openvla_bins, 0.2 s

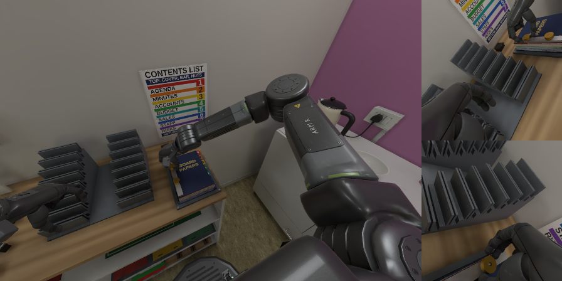R -172 112 617, 0 74 68, -89 -30 33, 31, tips 15 24 124, 24 70 125, 6 70 125, -10 41 66, -22 40 59. L -394 200 392, -1 74 67, -10 67 -74, 62, tips 15 -8 124, 24 -85 125, 6 -85 125, -10 -41 66, -21 -39 60. Base. Camera 577, 1 -74 -67

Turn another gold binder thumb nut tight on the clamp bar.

127 128 128 127 102 103 83 128 128 128 128 128 128 128 128 128 128 128 128 128 128 128 128 128 128 128 128 128 165 128 128 128 128 128 128 128 128 128 128 128 128 128 128 128 128 128 128
